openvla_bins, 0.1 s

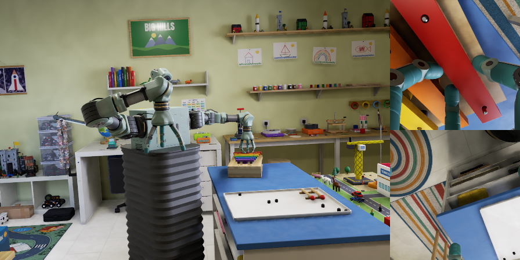R -124 70 1460, 5 99 11, 77 -11 63, 142, tips 0 -82 147, 71 41 147, -71 41 147. L 365 154 2534, 4 99 16, 20 -16 97, 34, tips 0 31 146, 17 -14 144, -17 -14 143. Base. Camera 557, -5 -99 -11

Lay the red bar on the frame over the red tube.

128 128 128 128 128 128 255 128 128 128 128 128 128 128 128 128 128 128 128 128 128 128 73 128 129 127 129 127 128 127 128 128 128 128 128
